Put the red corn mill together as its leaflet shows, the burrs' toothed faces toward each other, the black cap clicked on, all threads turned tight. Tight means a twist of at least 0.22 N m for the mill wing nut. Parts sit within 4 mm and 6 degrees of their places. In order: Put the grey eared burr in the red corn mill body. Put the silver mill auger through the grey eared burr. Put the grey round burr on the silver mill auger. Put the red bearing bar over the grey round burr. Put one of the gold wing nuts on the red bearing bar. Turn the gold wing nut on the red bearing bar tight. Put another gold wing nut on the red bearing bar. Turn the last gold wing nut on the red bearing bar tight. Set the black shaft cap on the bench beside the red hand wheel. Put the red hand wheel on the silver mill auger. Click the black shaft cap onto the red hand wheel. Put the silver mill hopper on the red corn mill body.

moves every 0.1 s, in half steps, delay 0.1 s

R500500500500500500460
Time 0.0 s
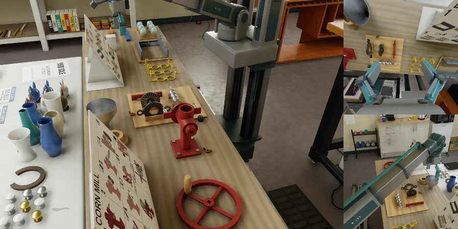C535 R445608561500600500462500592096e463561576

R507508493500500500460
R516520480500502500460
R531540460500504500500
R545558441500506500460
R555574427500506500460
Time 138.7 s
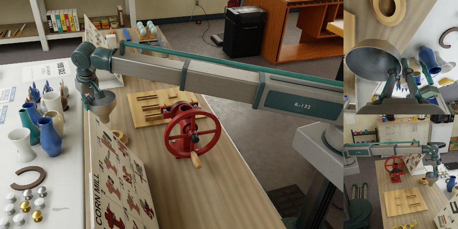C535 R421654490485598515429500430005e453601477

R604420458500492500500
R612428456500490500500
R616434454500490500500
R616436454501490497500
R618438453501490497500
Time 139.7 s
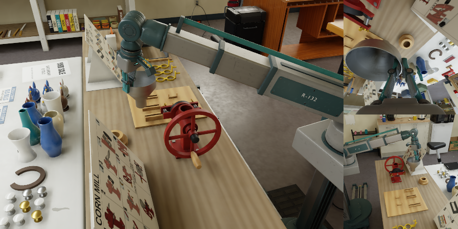C535 R465625472483598513439500421005e498577461

R619444453499490498500
R619446453499490498500
R621450452499490498500
R616462454501490497500
R605482460500490500500
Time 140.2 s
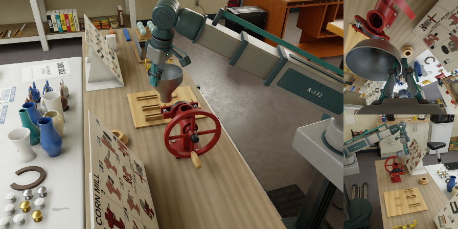C535 R487614463482598512444500417005e522568453

R581504469
R552526479500494500500
R526532489
hold
hold
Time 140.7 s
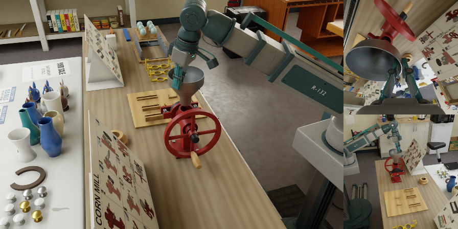C535 R505614456482598510449500414005e538570448

hold
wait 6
R500508500499500498500
R501518502498502496500
R501524502
R501526502
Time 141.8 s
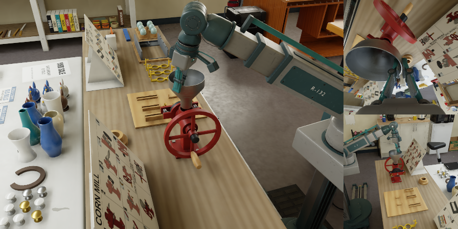C535 R505617456482598510449499414005e538572448

R500526500
R500528500
R500530500
R500528500
R502520499
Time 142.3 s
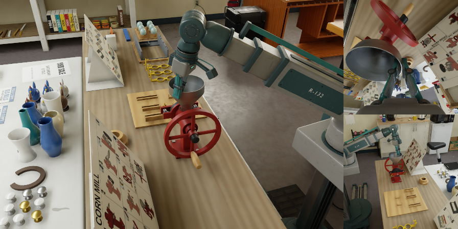C535 R505622456483598509448499414005e538577449

hold
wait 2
R501502502
hold
R501504502499500498540
R501504502499500498540
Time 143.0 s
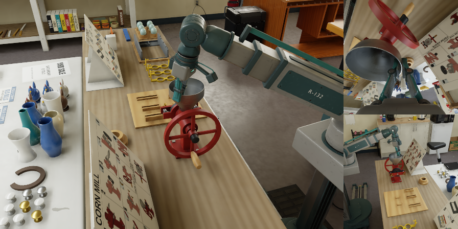C535 R505625456483598510448500414005e538579448

R500504500499500498540
R500500500500500500540
R500500500500500500534
hold
hold
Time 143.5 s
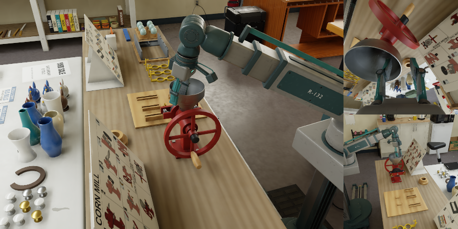C535 R506625456483598510448500414046e538579448

hold
hold
hold
hold
hold
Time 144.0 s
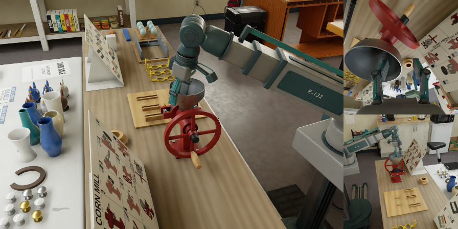C535 R506625456484598509448500414061e538579449

R500488500
R500468500
R500446500
R499430498
R500434487
R504452467
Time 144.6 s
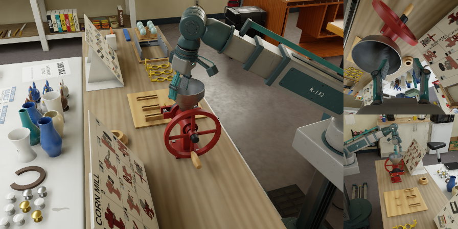C535 R506618456483598509448500414061e537573449

R509472437
R515486408
R519492384
R521494370
R522494364
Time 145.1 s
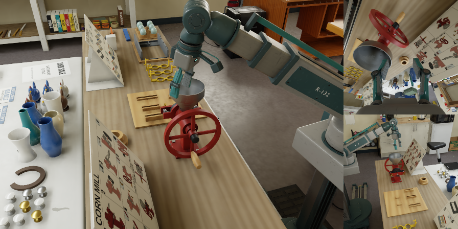C535 R507611443483598510448500414061e539568438

R522494364
R522494364
R521494370
R518494387
R514496411
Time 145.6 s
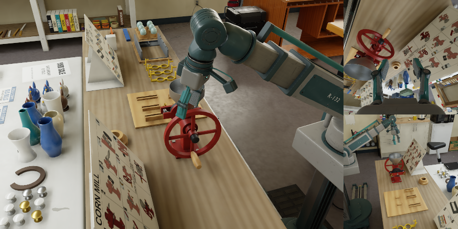C535 R512610415483598510448500414061e542567415

R508498440
R505500469
hold
R501500497
hold
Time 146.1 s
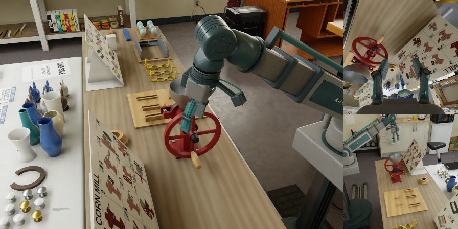C535 R514610403483598510448500414061e544566404

hold
hold
hold
hold
hold
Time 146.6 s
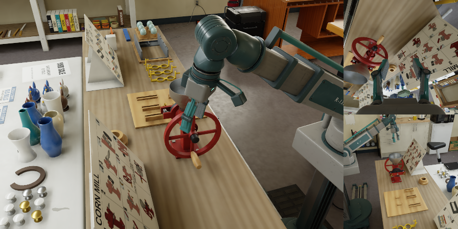C535 R514610403484598509448500414061e544566404

hold
hold
hold
hold
hold
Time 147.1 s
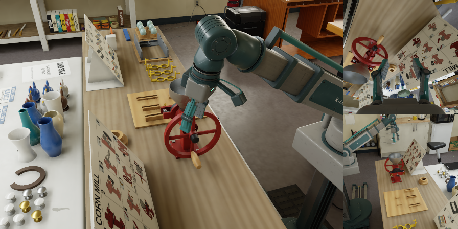C535 R514610403484598509448500414061e544566404

done
